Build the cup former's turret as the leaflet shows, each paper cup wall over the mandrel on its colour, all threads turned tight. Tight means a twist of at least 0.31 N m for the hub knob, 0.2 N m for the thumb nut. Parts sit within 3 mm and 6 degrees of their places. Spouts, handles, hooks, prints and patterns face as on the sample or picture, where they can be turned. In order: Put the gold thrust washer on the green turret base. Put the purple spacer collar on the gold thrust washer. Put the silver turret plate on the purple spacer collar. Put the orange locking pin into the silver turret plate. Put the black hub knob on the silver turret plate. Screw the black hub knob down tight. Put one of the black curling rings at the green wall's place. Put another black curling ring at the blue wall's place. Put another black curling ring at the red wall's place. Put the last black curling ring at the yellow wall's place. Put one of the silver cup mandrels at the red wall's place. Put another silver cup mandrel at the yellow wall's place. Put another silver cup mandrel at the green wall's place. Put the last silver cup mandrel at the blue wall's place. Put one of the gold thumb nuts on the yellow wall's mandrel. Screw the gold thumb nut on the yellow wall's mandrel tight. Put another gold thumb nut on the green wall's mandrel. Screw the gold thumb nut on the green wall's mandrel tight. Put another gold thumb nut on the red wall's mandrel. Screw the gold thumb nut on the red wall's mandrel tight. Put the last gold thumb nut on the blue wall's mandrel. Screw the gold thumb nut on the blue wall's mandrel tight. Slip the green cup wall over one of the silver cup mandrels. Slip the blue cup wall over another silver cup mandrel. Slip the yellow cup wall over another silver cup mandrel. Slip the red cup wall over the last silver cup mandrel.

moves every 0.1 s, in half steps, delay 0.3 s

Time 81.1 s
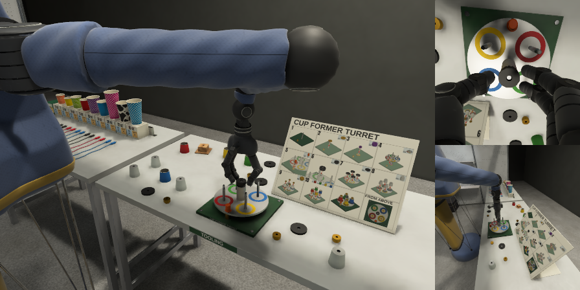C525 R519652501500600500412500548042t500467677i515532678m485532678e538530403

R498498502500402500500
R498496504500402500500
R496496501500404500500e499496506
R494496501500404500500
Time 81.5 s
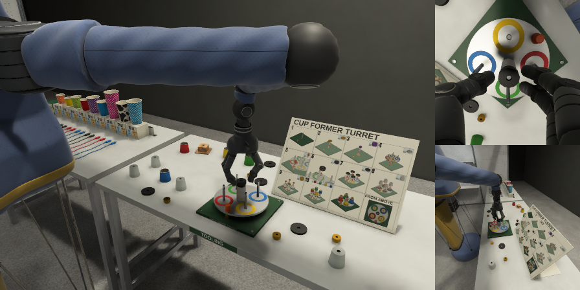C525 R519652501500600500402500479042t500467677i515532678m485532678e538528404

R494496501500402500500
R494498499500404500500e500494502
R496498500500404500500
R496498500500404500500e500494502
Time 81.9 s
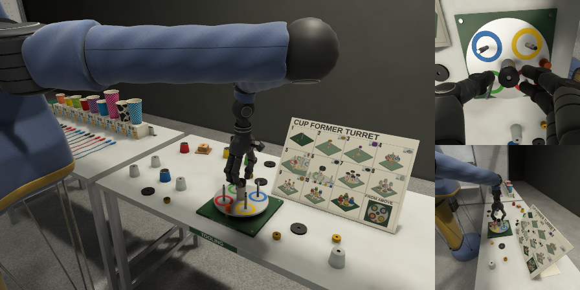C525 R519652502500600499441500420042t500467677i515532678m485532678e538527405

R494498499500404500500
R494498499500402500500e500494502
R494496499500402500500
R496496498500402502500e500490500
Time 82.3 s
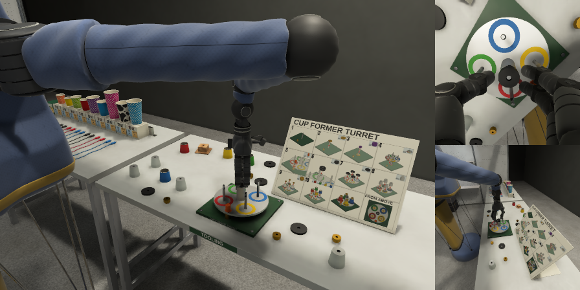C525 R518653502500600499507499400042t500467677i515532678m485532678e538525406

R497500496500404502500
R496498498500402500500
R494498497500402500500e500494496
R496496498500406500500
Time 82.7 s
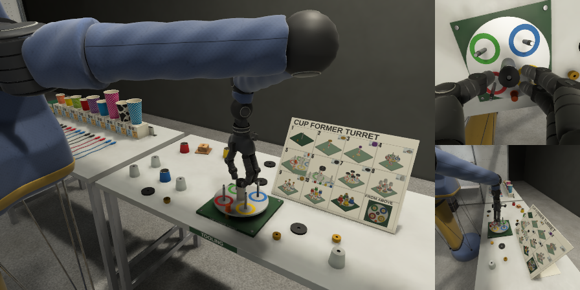C525 R518653502500600499571500430042t500467677i515532678m485532678e538523406

R496496498500436500500
R496498500500474500500
hold
R498498500500500500500
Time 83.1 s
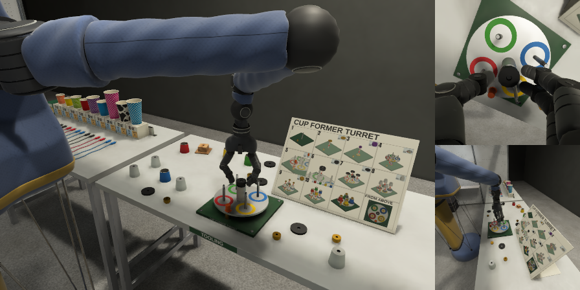C525 R518653501500600500600500494042t500467677i515532678m485532678e538522407

hold
hold
R496496500500502500500t500503500i500497500m500498500
R496496500500504500500t500506500i500494500m500495500
R498496500500504500500
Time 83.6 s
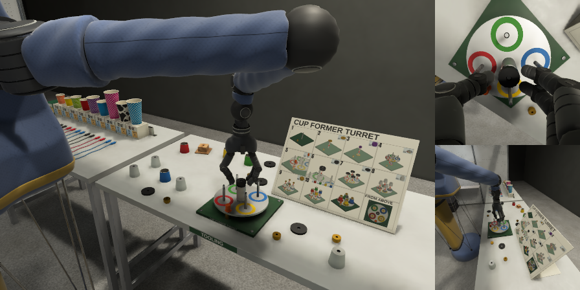C525 R517653501500600500600500506042t500467677i515532678m485532678e538522407

R498496500500506500500t500506500i500494500m500495500
R496496500500512498500t500506500i500494500m500495500
R496498500500524498500t500501500i500499500m500495500
R498498502500554500500t500502499i500498499m500499500e500504500
